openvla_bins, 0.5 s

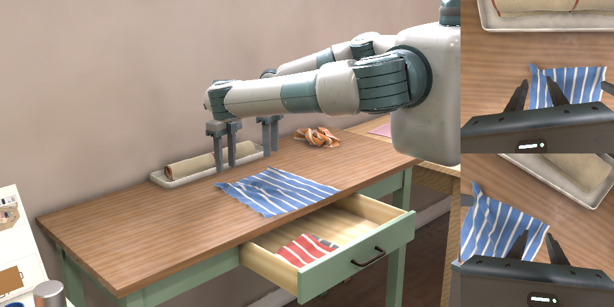R 146 -11 1972, 4 94 34, 52 -31 79, 48. L -15 40 1851, 4 94 35, 68 -28 68, 49. Base. Camera 1622, -4 -94 -34

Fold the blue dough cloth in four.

136 123 120 126 82 111 95 132 125 117 131 192 152 98 128 128 128
